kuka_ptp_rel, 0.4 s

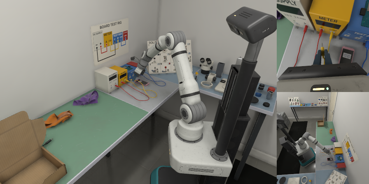R joints 59 30 99 33 38 -72, 434 -487 81, 44 -8 -90, -20 -98 -1, 10. Torso joints 385. Base. Camera 299 905 800, 6 -86 -51, -100 -8 2

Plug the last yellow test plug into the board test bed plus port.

PTP_REL {A1 5.35, A2 6.20, A3 -9.46, A4 -5.61, A5 -1.05, A6 14.22}
GRIP(0.1)
